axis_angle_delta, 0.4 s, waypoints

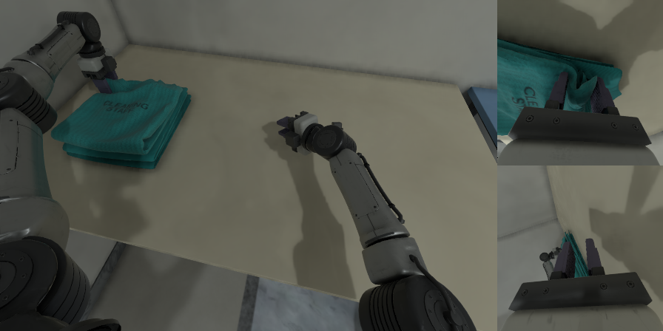R 590 333 65, 12 91 -41, -5 -40 -91, 21. L 289 850 65, -6 -6 -100, 76 65 -9, 40. Base. Head 49 54. Camera 208 55 519, 38 44 -81, 75 -66 0

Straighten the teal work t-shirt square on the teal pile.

right position: 0.0 0.0 0.0
left position: 0.2 0.3 -0.3; gripper: 4.8
base: 0.0 0.0 0.0
